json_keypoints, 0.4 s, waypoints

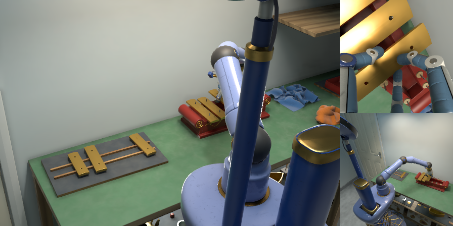R 630 -370 127, 38 -2 -93, 39 -90 18, 31, tips 0 -32 146, 9 5 139, -24 17 146. Base. Camera -627 735 1042, 71 -47 -52, -53 -85 4
{"arm": {"points": [585.1, -367.6, 238.6, 620.1, -347.1, 122.8, 640.4, -393.3, 132.1], "thumb": [0.0, -31.9, 146.3], "index": [9.1, 4.6, 139.2], "middle": [-23.6, 16.7, 146.1]}, "base": [0.0, 0.0, 0.000]}

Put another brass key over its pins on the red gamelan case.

{"arm": {"points": [584.7, -366.9, 236.9, 623.3, -354.8, 122.7, 636.4, -384.2, 128.7], "thumb": [-1.0, -10.0, 137.3], "index": [3.2, 1.5, 135.6], "middle": [-3.7, -6.4, 132.1]}, "base": [0.0, -0.2, 0.000]}
